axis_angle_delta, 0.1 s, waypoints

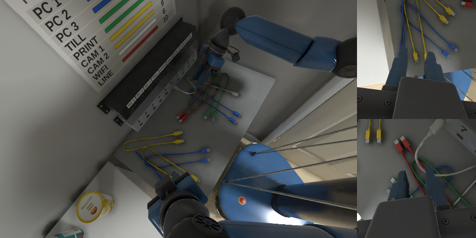R 534 -75 946, 24 52 -82, 81 -57 -12, 28. L 383 287 1057, 46 -15 -87, -31 -95 0, 28. Base. Camera 308 269 1464, 34 -29 -90, -81 -57 -13

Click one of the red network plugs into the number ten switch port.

right position: -0.5 -0.4 -0.7; rotation: 0.42 -0.47 0.77 15.5
left position: 0.1 0.0 -0.1
base: 0.0 0.0 0.0
